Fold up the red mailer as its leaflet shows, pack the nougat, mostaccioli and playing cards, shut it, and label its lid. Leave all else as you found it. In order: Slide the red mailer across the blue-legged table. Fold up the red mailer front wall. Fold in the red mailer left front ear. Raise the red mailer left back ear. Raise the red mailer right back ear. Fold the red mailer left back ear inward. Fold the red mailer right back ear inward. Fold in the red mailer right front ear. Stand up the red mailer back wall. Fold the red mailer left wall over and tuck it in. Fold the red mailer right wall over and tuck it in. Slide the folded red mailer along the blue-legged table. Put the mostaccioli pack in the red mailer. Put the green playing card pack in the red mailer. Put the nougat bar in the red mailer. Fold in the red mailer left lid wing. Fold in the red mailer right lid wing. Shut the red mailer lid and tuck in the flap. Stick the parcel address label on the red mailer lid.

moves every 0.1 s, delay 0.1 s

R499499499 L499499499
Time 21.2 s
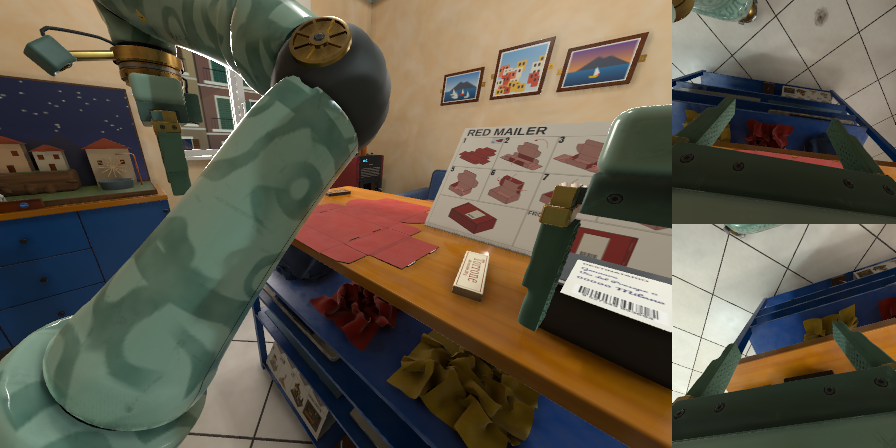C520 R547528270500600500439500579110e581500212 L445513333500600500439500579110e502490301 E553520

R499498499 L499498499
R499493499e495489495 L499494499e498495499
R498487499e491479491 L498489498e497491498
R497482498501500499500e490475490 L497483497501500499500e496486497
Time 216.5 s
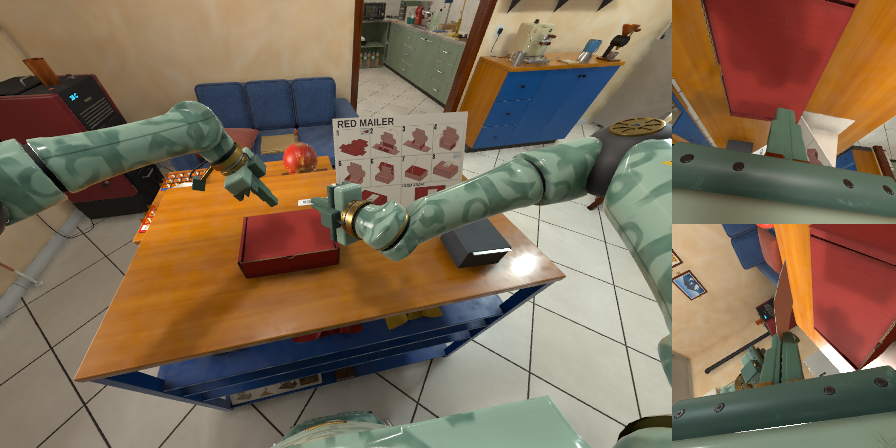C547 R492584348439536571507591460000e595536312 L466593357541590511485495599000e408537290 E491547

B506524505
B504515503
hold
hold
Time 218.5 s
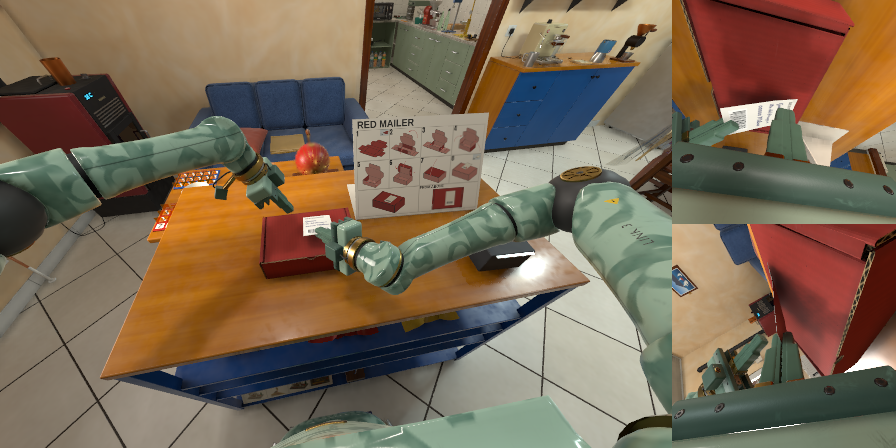C547 R493604343438535570507591460000e591551311 L475599357541591511485495599000e410540293 E491547

hold
hold
hold
R499501499 L519508504
R498504498501500501500 L537517508500499500500
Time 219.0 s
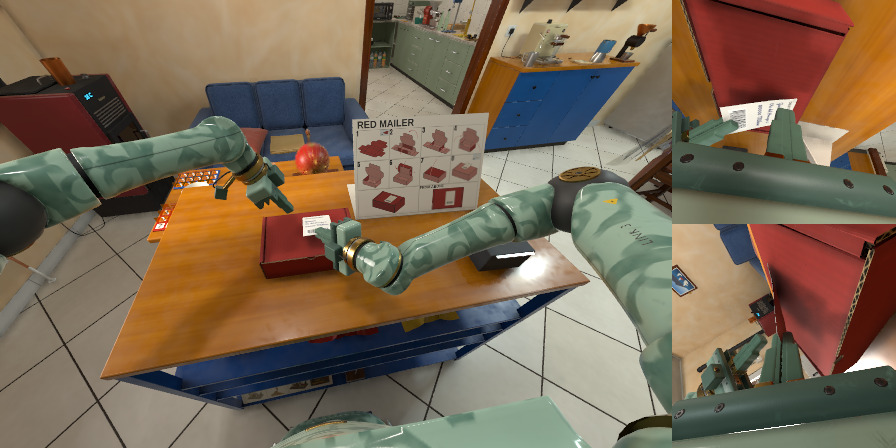C547 R493605343438536570507591460000e591552312 L475599358541591511484495599000e410540293 E491547

R499508498 L538520509
R500510497500500500500 L530518507
R500509497 L517517503
R500507498 L506515501e508506501
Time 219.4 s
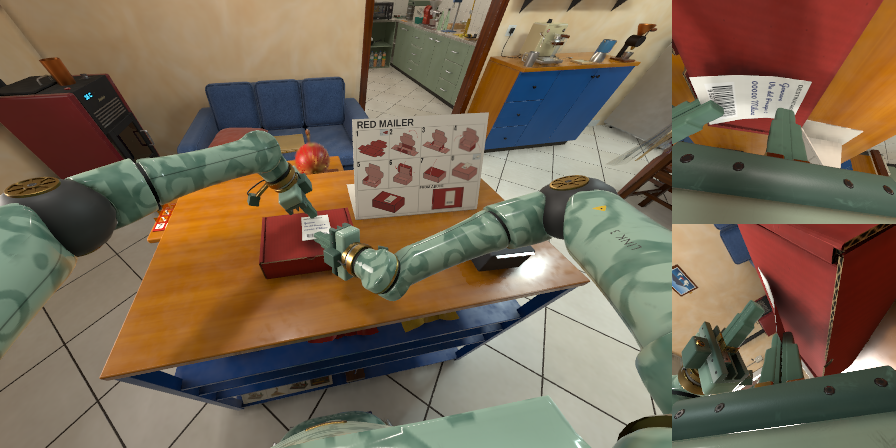C547 R492608342438535570506592460000e590555311 L490608361541591511484495599000e423545297 E491547

R500504499 L502513500
L500509500
L500505499
L500506499
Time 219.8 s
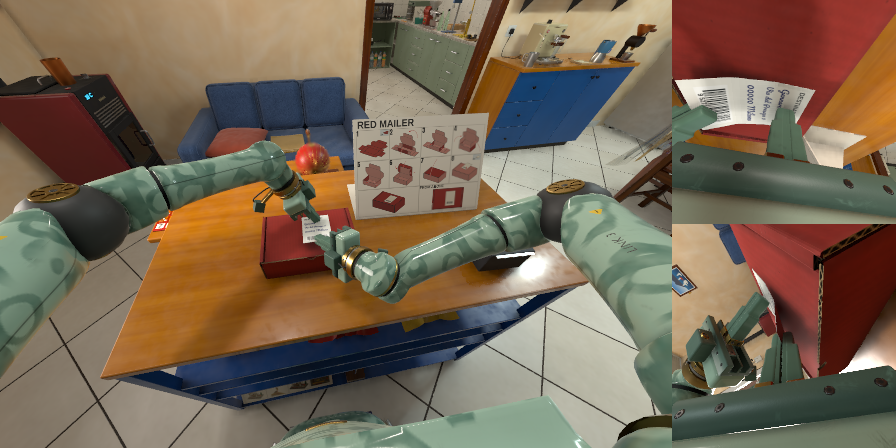C547 R493610342438535570506592460000e590556311 L491612362541590512484495599000e426548298 E491547

hold
hold
hold
R500498499500500500510
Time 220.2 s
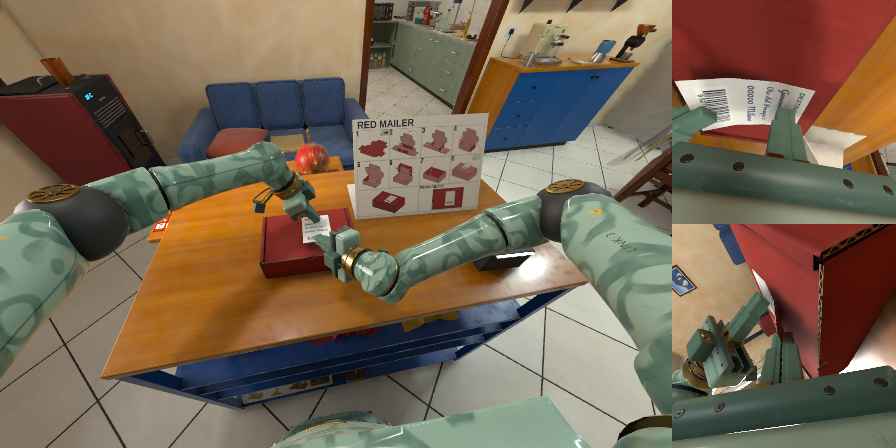C547 R493610342438535570506592460000e590556311 L491612362541590512484495599000e426548298 E491547

R500496499500500500514 L500504499
R500495500
R502495499
R514491491e513492497
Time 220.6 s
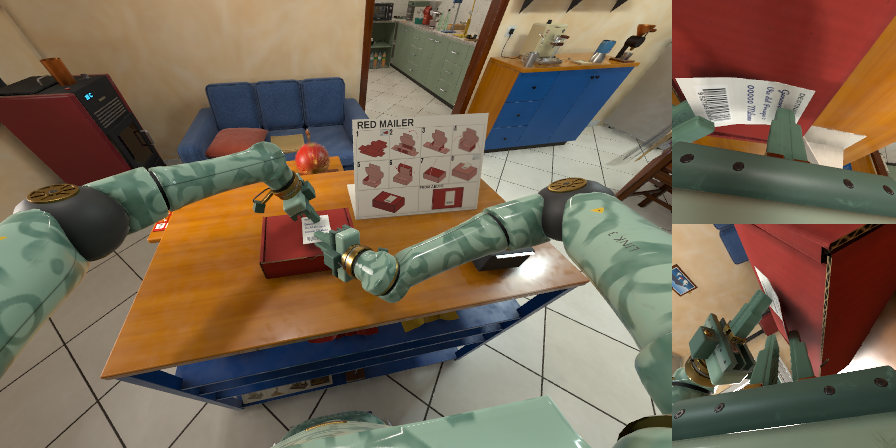C547 R493609342438535570506592460014e590556311 L491612362541590512484494599000e426548298 E491547

R527487485500500500512 L500503499
R538486489 L500498498
R546486497500500500511e546481477 L501493494
R549486502 L503492484
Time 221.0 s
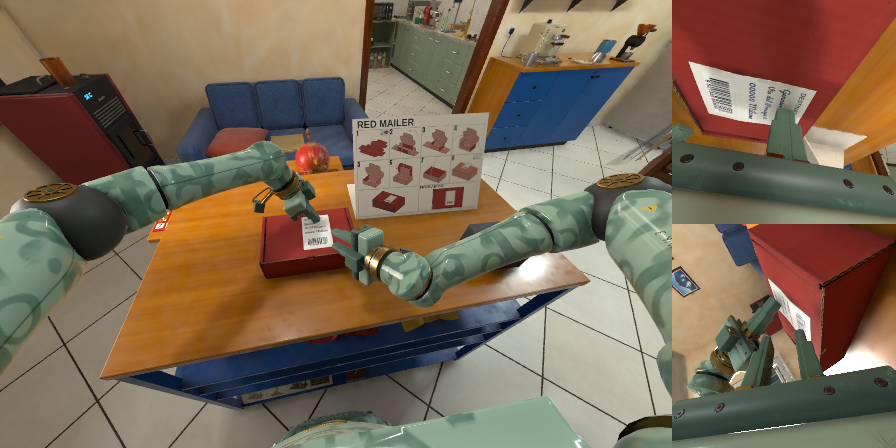C547 R506603337438535570507591460037e601551307 L491612361541591511484495599000e425548298 E491547

R549486504500500500511e549486462 L505497474
R550487505e547490455 L503503479
R550487506500500500507e542493451 L502506489
R542490505 L501507496
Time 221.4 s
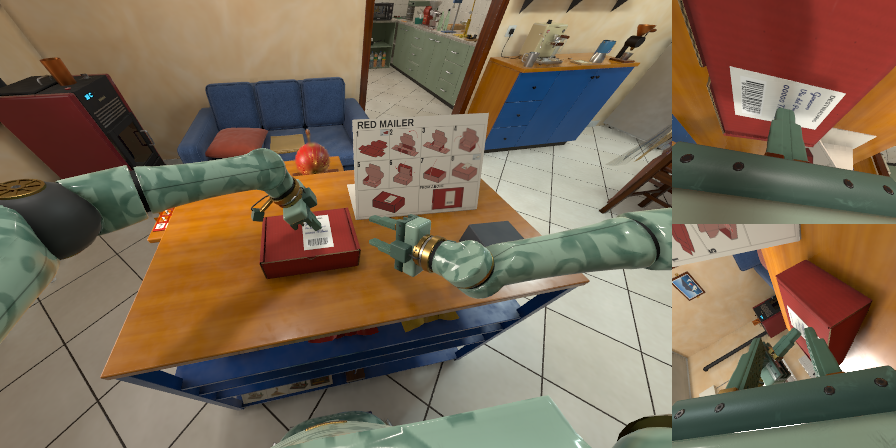C547 R528597339438535570506591460056e622545291 L492611353541591512484494598000e420545297 E491547

R530492504 L500507499
R516495503 L499504500
R505498501 L499503500
L499498498
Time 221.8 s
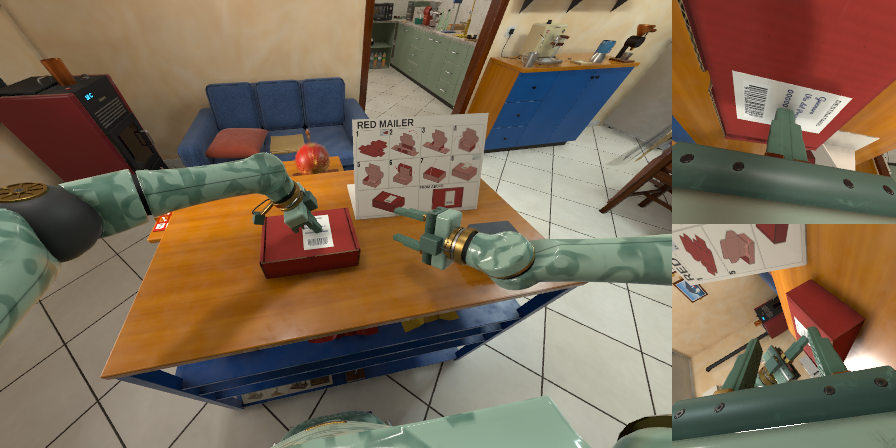C547 R539594341438535570506591460055e632542277 L492613352541590512484494599000e419546297 E491547

L500492494
L503492483
L504497473
L503503479e492495497
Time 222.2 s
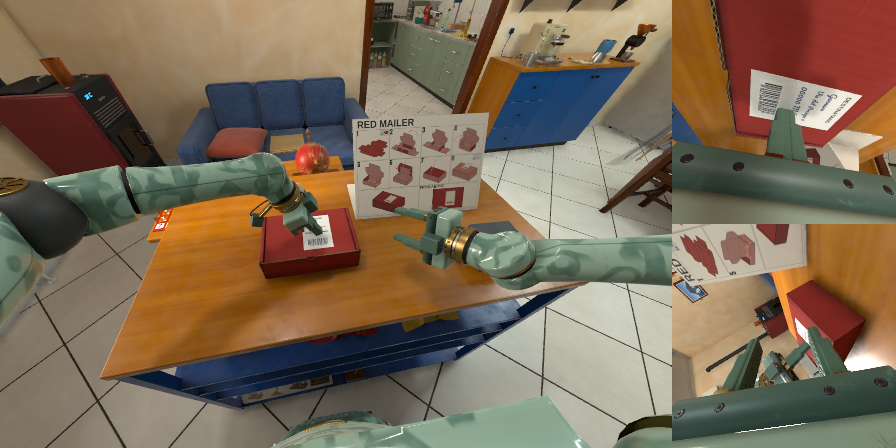C547 R539594340438535570506591460055e632542276 L493611347541591512484494599000e417544296 E491547

L502506490e498499499
L501507497e501503500
L500507499
L500504500
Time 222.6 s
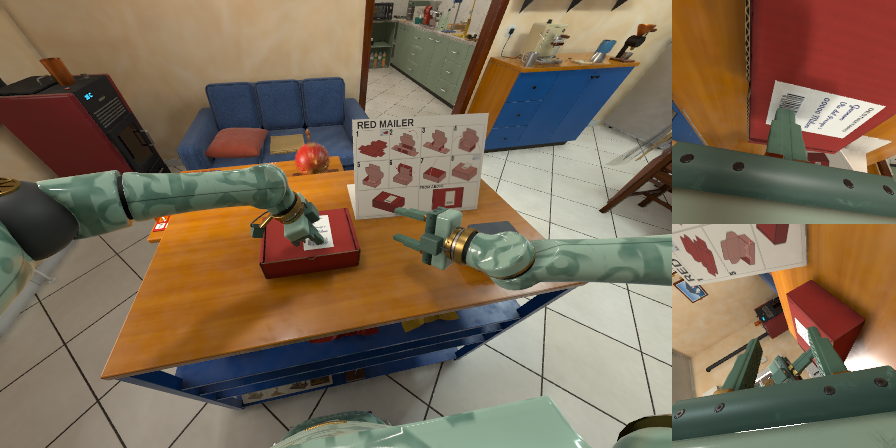C547 R539595340438535570506591460055e632542276 L494613343541590512484495599000e415544295 E491547

hold
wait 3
R500500501
hold
hold
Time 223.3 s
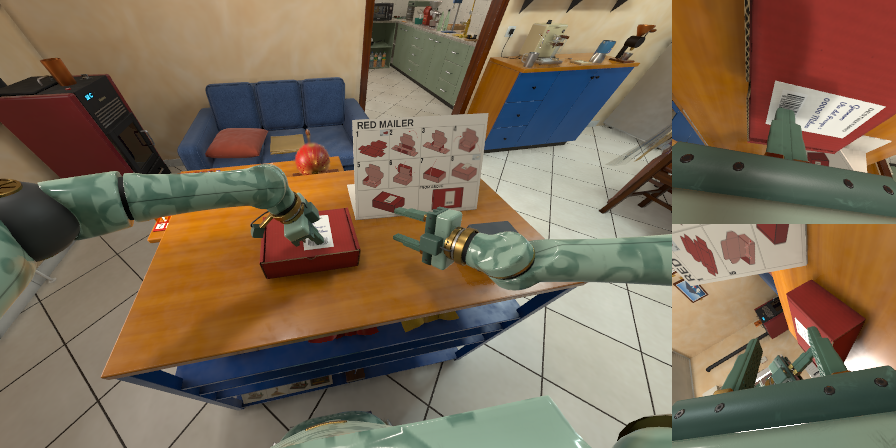C547 R539595341438535570506591460055e632542276 L494613343541590512484495599000e415544295 E491547

hold
L499488498
R500500501 L496474497500499501510
L490475494499497502508
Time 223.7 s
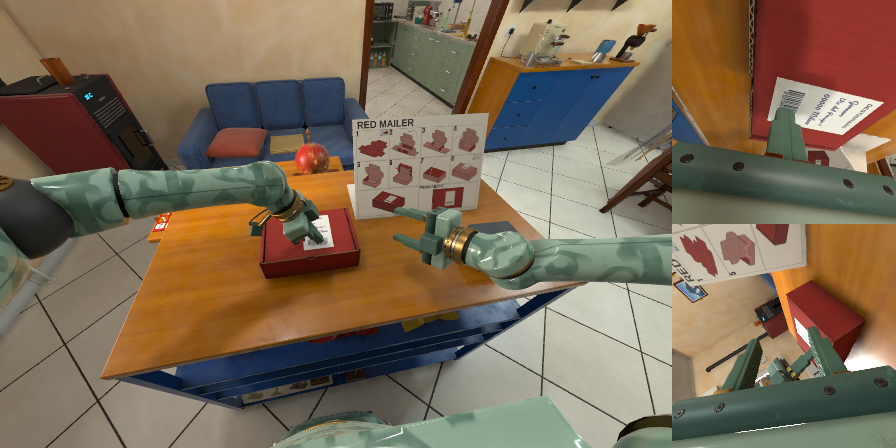C547 R539595341438535570506591460055e632542276 L493610342541591512484495598000e414543295 E491547

L482486487497494503517
R499500499 L469495480496491505500
L458499473495488507515e472480484
L453499469494486507500e470478480
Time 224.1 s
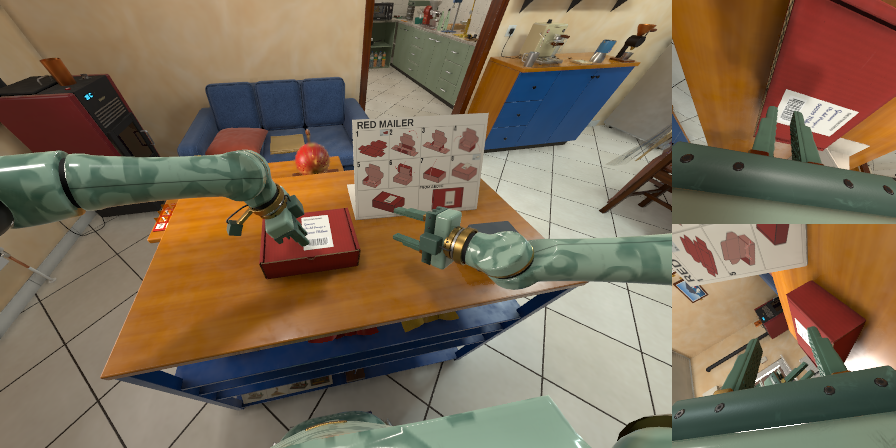C547 R539595341438535570506591460055e632542276 L482604336534593512472497596029e407535291 E491547

L452499469494485508512
L453499469493485508500
L453499469493486508512
L453499469493486508500
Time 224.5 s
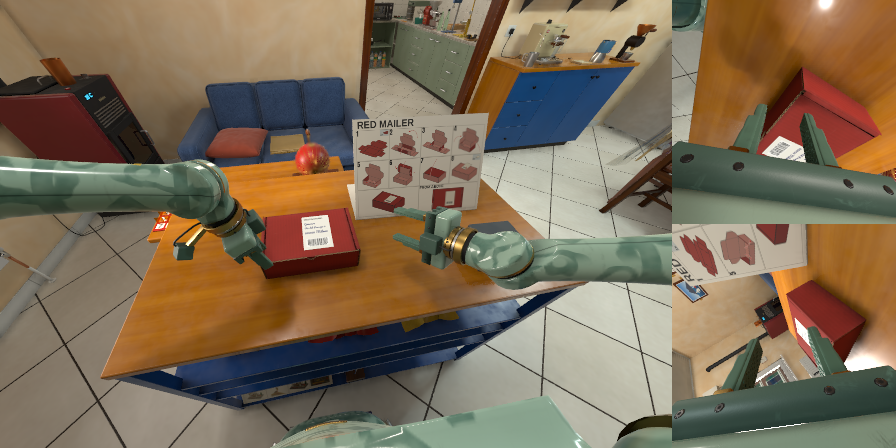C547 R539595341438535570506591460055e632542276 L462604322521597511451501587053e394526282 E491547

L452499468493485509511
L452499468493485509500
L454499469494486508507
L461499473494489507500e481502473
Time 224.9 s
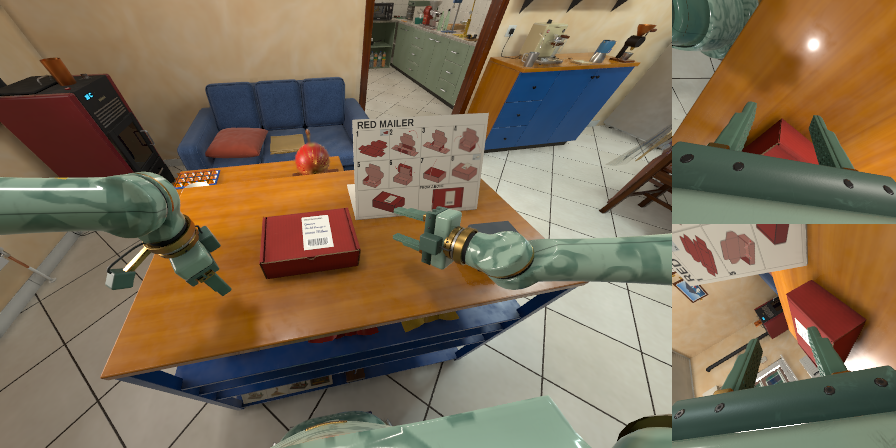C547 R539595341438535570506591460055e632542276 L441603309507600505433501574071e383522269 E491547

L469499479495491506500
L483500488497495504500
hold
hold
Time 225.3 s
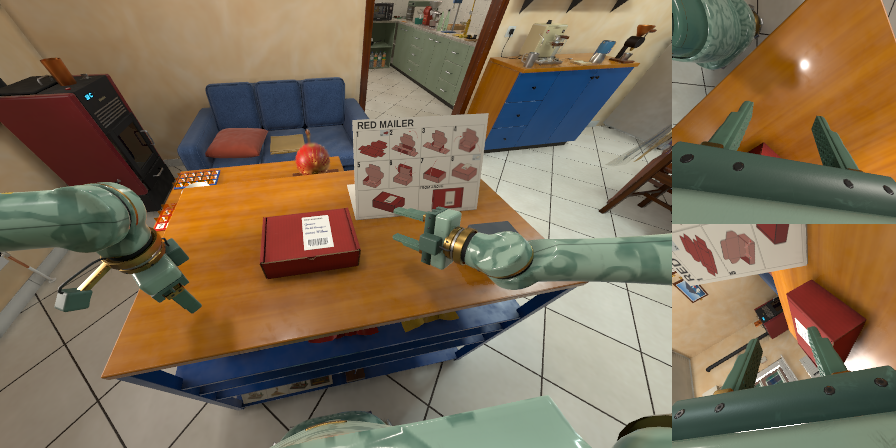C547 R539595341438535570506591460055e632542277 L430603302500600501425500566071e376523260 E491547

hold
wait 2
L499500500
hold
L499500500
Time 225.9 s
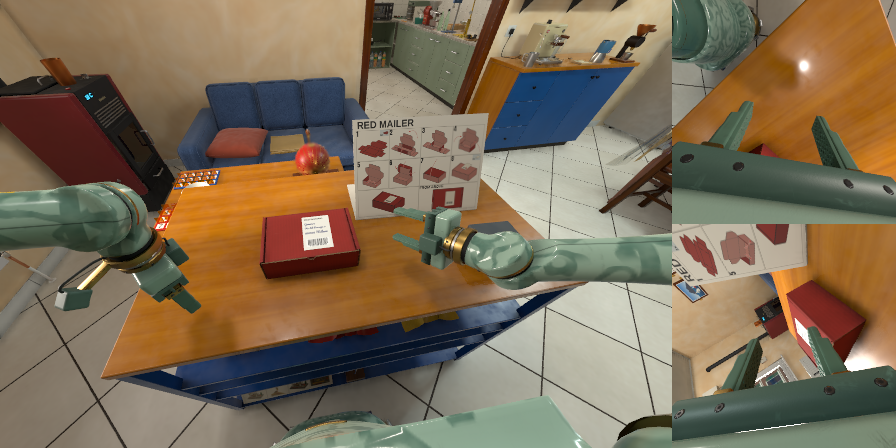C547 R539595341438535570506591460055e632542277 L430603302500600500425500566071e376523260 E491547

hold
hold
hold
hold
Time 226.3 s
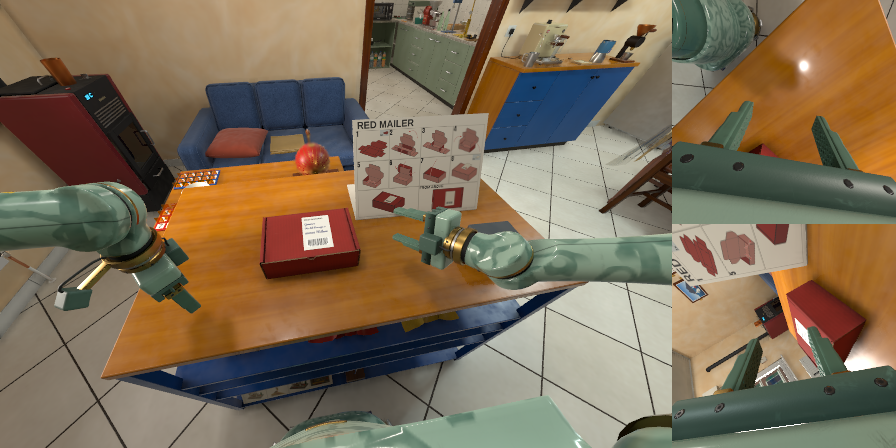C547 R539595341438535570506591460055e632542277 L430603302500600500425500566071e376523260 E491547

hold
hold
hold
hold
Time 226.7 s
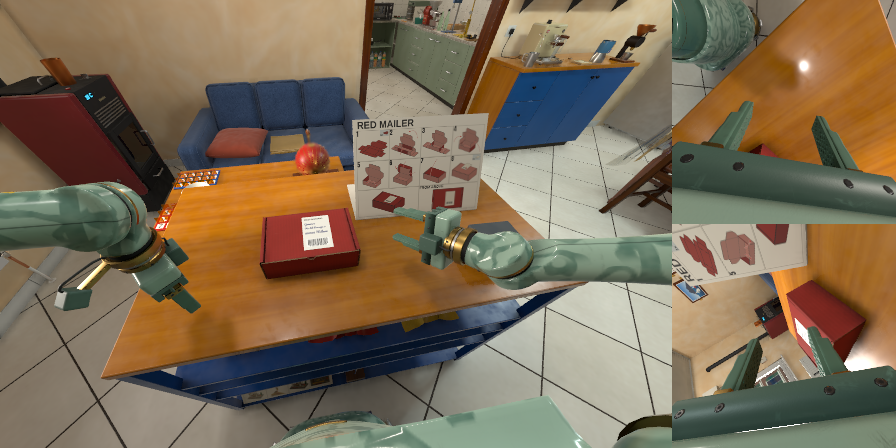C547 R539595341438535570506591460055e632542277 L430603302500600500425500566071e376523260 E491547

done
